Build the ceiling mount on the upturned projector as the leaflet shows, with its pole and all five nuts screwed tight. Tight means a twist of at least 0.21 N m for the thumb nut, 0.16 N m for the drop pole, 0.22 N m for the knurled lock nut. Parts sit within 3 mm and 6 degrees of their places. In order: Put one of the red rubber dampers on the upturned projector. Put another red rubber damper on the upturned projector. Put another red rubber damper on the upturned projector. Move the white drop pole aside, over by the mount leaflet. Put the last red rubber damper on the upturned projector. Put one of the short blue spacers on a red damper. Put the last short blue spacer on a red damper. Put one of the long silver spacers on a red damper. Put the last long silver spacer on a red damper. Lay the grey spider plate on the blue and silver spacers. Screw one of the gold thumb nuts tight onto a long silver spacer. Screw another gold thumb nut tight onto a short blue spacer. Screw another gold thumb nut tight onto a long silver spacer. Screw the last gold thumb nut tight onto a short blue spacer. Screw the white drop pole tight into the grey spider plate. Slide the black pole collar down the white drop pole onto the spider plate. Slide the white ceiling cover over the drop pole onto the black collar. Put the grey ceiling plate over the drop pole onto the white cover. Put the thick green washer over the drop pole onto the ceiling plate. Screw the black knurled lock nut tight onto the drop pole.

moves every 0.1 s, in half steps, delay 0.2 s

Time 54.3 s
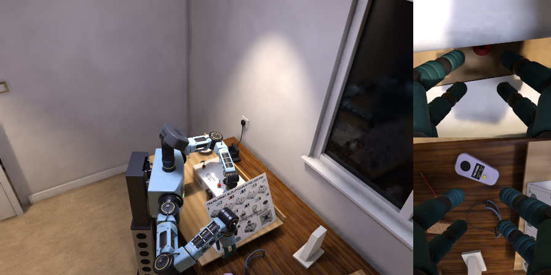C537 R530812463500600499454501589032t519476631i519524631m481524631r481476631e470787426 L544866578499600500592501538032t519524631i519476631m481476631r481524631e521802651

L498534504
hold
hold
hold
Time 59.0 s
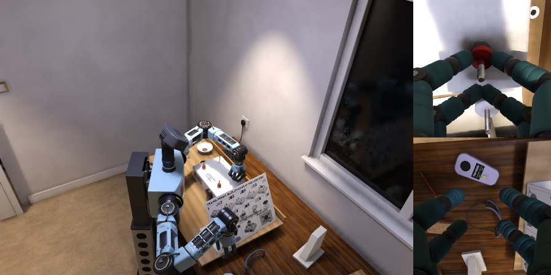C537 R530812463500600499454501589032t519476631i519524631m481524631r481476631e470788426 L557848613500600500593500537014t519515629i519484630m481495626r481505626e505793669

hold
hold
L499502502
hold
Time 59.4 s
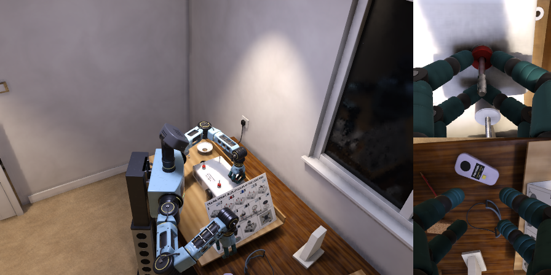C537 R530812463500600499454501589032t519476631i519524631m481524631r481476631e470787426 L557850613500600500593500537014t519515629i519485630m481495626r481505626e504795669

hold
L499500502500498500500t500490496i500518492m500511494r500490494
L499498502t500501500i500501500m500501500r500501500
Lt500502500i500498500m500498500r500502500
L499494502t500504500i500496500m500496500r500503500
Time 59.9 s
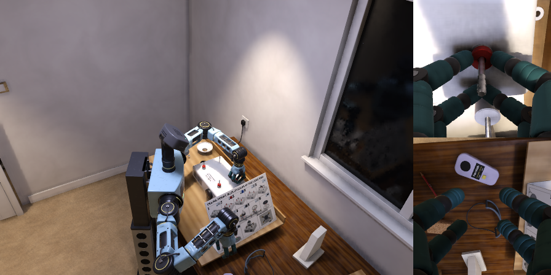C537 R530812463500600499454501589032t519476631i519524631m481524631r481476631e470788426 L557850613500600500593500538014t519515629i519484630m481495626r481505626e505795669

L497478501t500510501i500490500m500485502r500513502
L501456494498498499500t500511501i500488500m500483503r500516503
L514434471498492499500t500507501i500492500m500485503r500515503
L531424444500486500500i500497500m500490502r500510502
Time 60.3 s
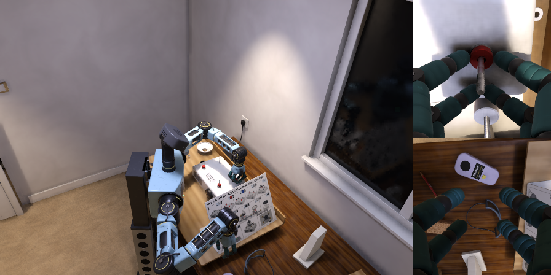C537 R530812463500600499454501589032t519476631i519524631m481524631r481476631e470788426 L557849613500600500592500538025t519521630i519479631m481489627r481511627e505794669

Re500500500 L546430416500482500500e575472434
L552446405500480500500m500496501r500504501
L540482422500484500500
L523514449
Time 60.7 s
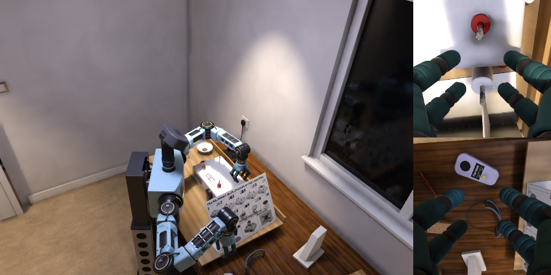C537 R530812463500600499454501589032t519476631i519524631m481524631r481476631e470787426 L561839606500600500590500544040t519528631i519472631m481474630r481525630e511791663

L508524477498494499500
L501518494
hold
hold
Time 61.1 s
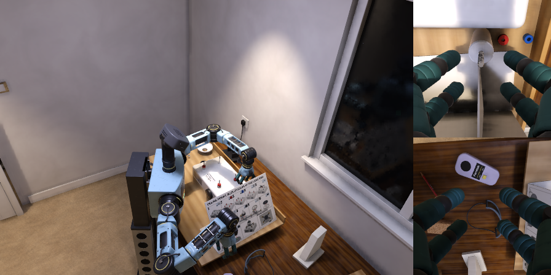C537 R530812463500600499454501589032t519476631i519524631m481524631r481476631e470787426 L567838595499600500586500550040t519528631i519472631m481472631r481528631e519790655

hold
hold
L497516501501502498500
L496532500
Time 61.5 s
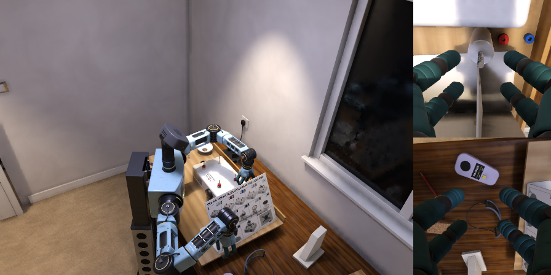C537 R530812463500600499454501589032t519476631i519524631m481524631r481476631e470787426 L567839595500600500586500551040t519528631i519472631m481472631r481528631e519791655

L496546498
L498552499
L497554501
L497554501
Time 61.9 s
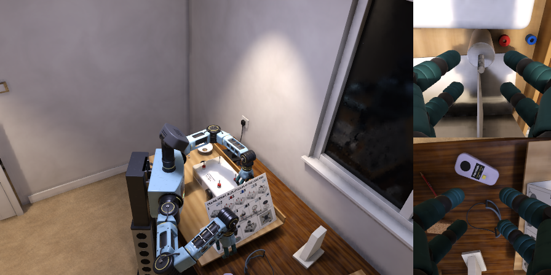C537 R530812463500600499454501589032t519476631i519524631m481524631r481476631e470787426 L567843595500600500586500550040t519528631i519472631m481472631r481528631e519792655

L496554503
L497554501
L499554502
L499548502
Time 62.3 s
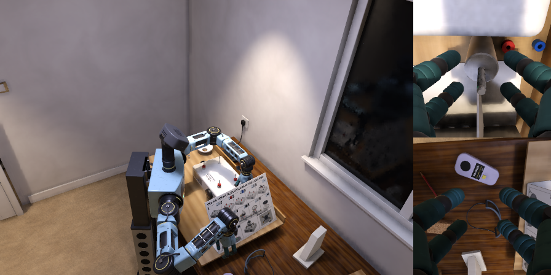C537 R530812463500600499454501589032t519476631i519524631m481524631r481476631e470787426 L567852595500600500586500550040t519528631i519472631m481472631r481528631e519796655

L499534502
L497518501
hold
hold
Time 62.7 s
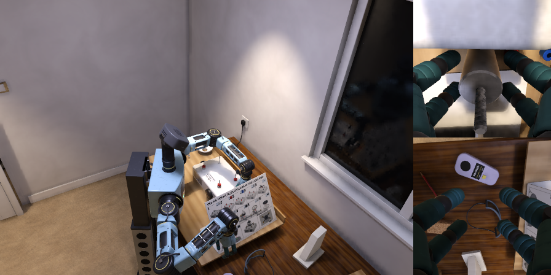C537 R530812463500600499454501589032t519476631i519524631m481524631r481476631e470787426 L567860595500600500586500550040t519528631i519472631m481472631r481528631e519799655

hold
Lt500494500i500505500m500506500r500494500
Lt500488500i500511500m500512500r500488500
Lt500488500i500511500m500512500
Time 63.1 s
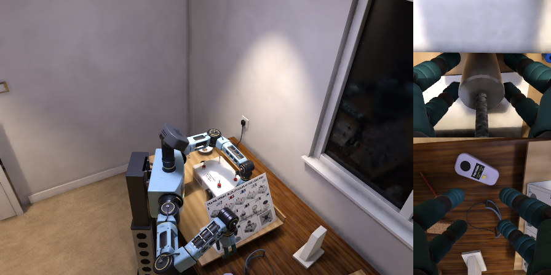C537 R530812463500600499454501589032t519476631i519524631m481524631r481476631e470787426 L567861595501600500586499550039t519528631i519472631m481472631r481528631e519799655

Lt500490500i500511500m500511500r500489500
Lt500501500i500501500m500501500r500495500
Lt500496498i500505498m500507497r500495498
Lt500486494i500519492m500520491r500482492
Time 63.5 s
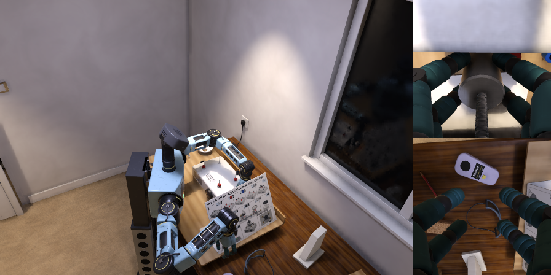C537 R530812463500600499454501589032t519476631i519524631m481524631r481476631e470787426 L567861595501600500587499550019t519517632i519482631m481482632r481516631e519799655

Lt500482492i500526488m500527487r500476488
hold
hold
hold
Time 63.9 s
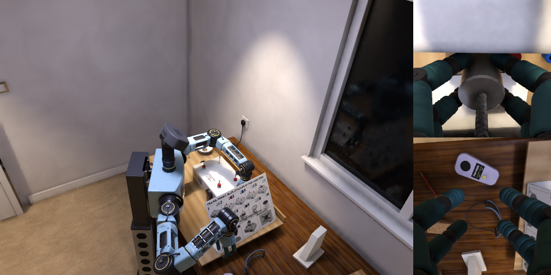C537 R530812463500600499454501589032t519476631i519524631m481524631r481476631e470787426 L567861595501600500586500550014t519515630i519484630m481485630r481514630e519799655

Lr500478489
L497496501
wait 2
L496468500
L489440496
L463410480499500502500
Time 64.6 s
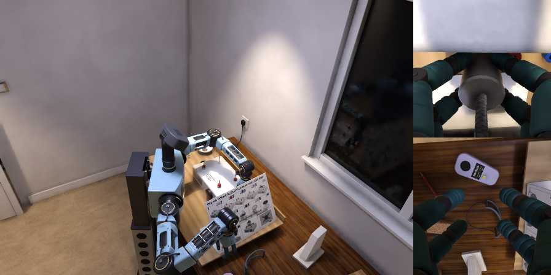C537 R530812463500600499454501589032t519476631i519524631m481524631r481476631e470787426 L567861595501600500586499550014t520514630i519484630m481485630r481514630e519799655

L430398462t499484493i500525488m500525487r500476487
L395408442t499482492i500528485m500528484r500473485e502464501
L370428429t499480490i500531482m500531481r500470482e507466495
L355452423t499479489i500532481m500532480r500469481e514476483
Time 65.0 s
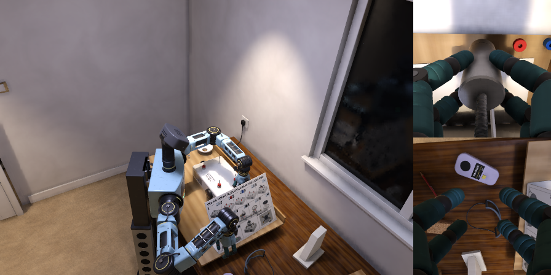C537 R530812463500600499454501589032t519476631i519524631m481524631r481476631e470787426 L561847591501600500586500550013t520514630i519484630m481486630r481514630e518795655

L348470419
L346494418m500532481
L350520420
L370562434
